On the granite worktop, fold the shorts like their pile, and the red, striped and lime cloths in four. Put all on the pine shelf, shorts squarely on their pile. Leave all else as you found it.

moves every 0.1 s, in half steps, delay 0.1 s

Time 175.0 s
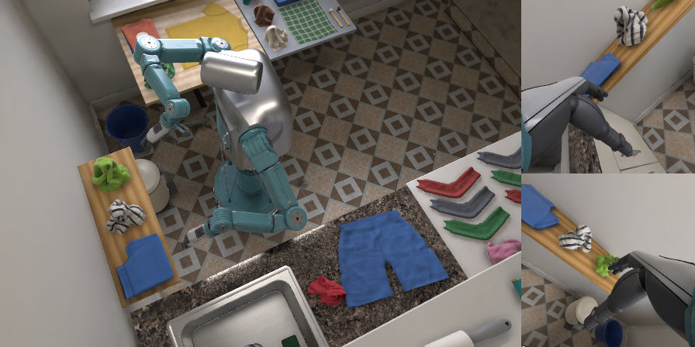C566 R412850430500600500407500465096t515488623i521606624m504606625e402799504 L451888345500600500594500535096t515512623i521394624m504394625e542863360

hold
R491500509500496500500t500506501i500494501m500494500 L495490512500508500500t500494501i500506501m500506500
R476500522500488500500t500511501i500489501m500488500 L488474529500520500500t500489501i500511501m500512500
R466500532500484500500t500511501i500488501m500488500 L481462543500528500500t500489501i500512501m500512500
R462498536500484500500t500512500i500489500m500488500 L481458547500530500500t500488500i500512500m500512500
R462498536500484500500t500502500i500499500m500499500 L481458547500532500500t500498500i500501500m500501500
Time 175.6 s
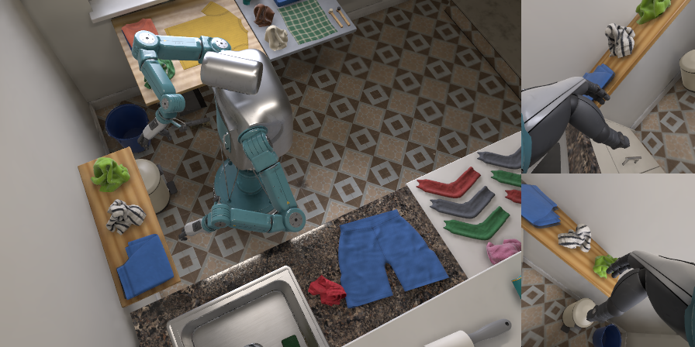C566 R407850435500600500410500457079t515499624i521593626m504594625e399800510 L448882351500600500598500522079t515501624i521407626m504406625e540860357

R464498534500482500500t500515500i500491500m500495500 L481460545500532500500t500485500i500508500m500505500
R464500534500482500500t500503500i500498500m500497500 L481458547500532500500t500497500i500502500m500503500
R464498536500482500500t500503500i500497500m500495500 L481458547502530500500t500497500i500503500m500505500
R462498536500484500500t500507500i500496500m500497500 L481458545502530500500t500491500i500506500m500504500
R464498534500484500500t501525497i500484499m500492499 L481460545502530500500t501473496i500517499m500509499
